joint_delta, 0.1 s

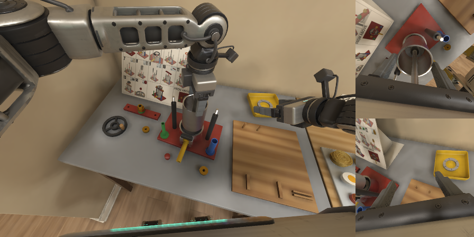R joints 66 98 -94 133 31 -29 55, 402 -332 177, 73 17 -66, 24 -97 0, 89. L joints 92 -1 -93 81 -88 87 -3, 412 -81 207, 0 0 -100, -100 -10 0, 79. Torso joints 465. Base. Head -4 54. Camera 114 -5 529, 59 -4 -81, -7 -100 0

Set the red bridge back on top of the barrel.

R500501499501497501502500 L499503500503499500500490 B500500500
